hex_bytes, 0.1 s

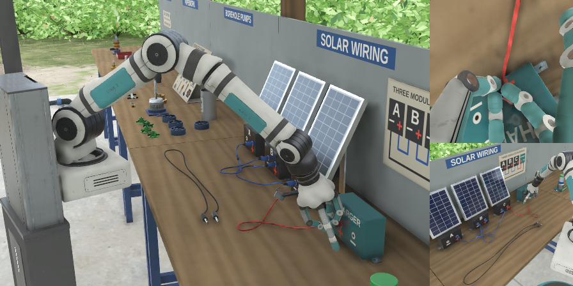R 283 669 1342, 40 91 11, 88 -41 23, 6, tips 0 -14 145, 98 -32 141, 10 -1 140, -9 -2 139, -98 -32 141. Base. Camera 719, -1 31 95, 100 3 0

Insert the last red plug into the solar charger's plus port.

8027FD805800800800FF780080F7F48008008007F47EF7F4800800800800800800800800800
